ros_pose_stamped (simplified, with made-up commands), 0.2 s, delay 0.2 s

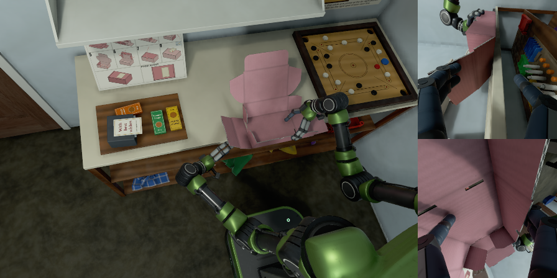R 536 -75 804, -27 50 -82, -90 17 40, 107, tips 0 -64 145, 12 57 147, -12 62 146. L 513 231 771, 39 -92 6, 4 -5 -100, 91, tips 0 55 145, 12 -51 147, -12 -54 146. Base. Camera 166 510 1900, 34 -17 -93, -24 -97 9
right_pose: {position: {x: 0.5363, y: -0.0753, z: 0.8044}, orientation: {x: -0.575, y: 0.762, z: 0.295, w: 0.046}}
right_gripper: {position: 0.1068}
right_thumb: {thumb_x: 0.0000, thumb_y: -0.0643, thumb_z: 0.1447}
right_index: {index_x: 0.0115, index_y: 0.0571, index_z: 0.1472}
right_middle: {middle_x: -0.0115, middle_y: 0.0621, middle_z: 0.1459}
left_pose: {position: {x: 0.5128, y: 0.2309, z: 0.7710}, orientation: {x: -0.127, y: 0.674, z: -0.712, w: 0.152}}
left_gripper: {position: 0.0907}
left_thumb: {thumb_x: 0.0000, thumb_y: 0.0551, thumb_z: 0.1455}
left_index: {index_x: 0.0115, index_y: -0.0513, index_z: 0.1468}
left_middle: {middle_x: -0.0115, middle_y: -0.0542, middle_z: 0.1464}
base: {forward: 0.0000, left: 0.0000, turn_left: 0.000}

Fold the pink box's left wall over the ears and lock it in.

right_pose: {position: {x: 0.5314, y: -0.0734, z: 0.7925}, orientation: {x: -0.563, y: 0.762, z: 0.319, w: 0.022}}
right_gripper: {position: 0.1034}
right_thumb: {thumb_x: 0.0000, thumb_y: -0.0624, thumb_z: 0.1459}
right_index: {index_x: 0.0115, index_y: 0.0570, index_z: 0.1473}
right_middle: {middle_x: -0.0115, middle_y: 0.0578, middle_z: 0.1470}
left_pose: {position: {x: 0.5276, y: 0.1784, z: 0.8345}, orientation: {x: -0.047, y: 0.746, z: -0.651, w: 0.136}}
left_gripper: {position: 0.0877}
left_thumb: {thumb_x: 0.0000, thumb_y: 0.0523, thumb_z: 0.1455}
left_index: {index_x: 0.0115, index_y: -0.0509, index_z: 0.1469}
left_middle: {middle_x: -0.0115, middle_y: -0.0504, middle_z: 0.1464}
base: {forward: 0.0000, left: 0.0002, turn_left: 0.000}
